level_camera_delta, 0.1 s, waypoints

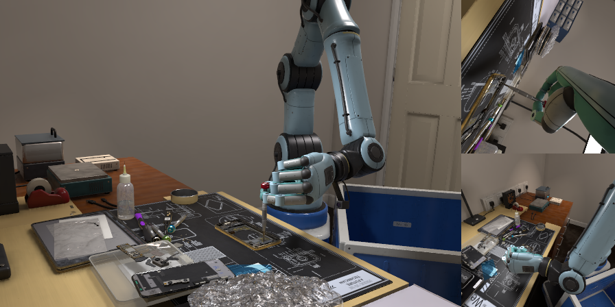R 60 253 816, -98 16 6, -7 -2 -100, 0, tips 22 45 128, 22 66 130, 8 53 75, -12 51 66, -26 49 60. Camera 361, 0 21 98, 100 -2 0

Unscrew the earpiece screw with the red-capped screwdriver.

R500500497500477500501t500505498i500496498m500499501r500500501l501499501
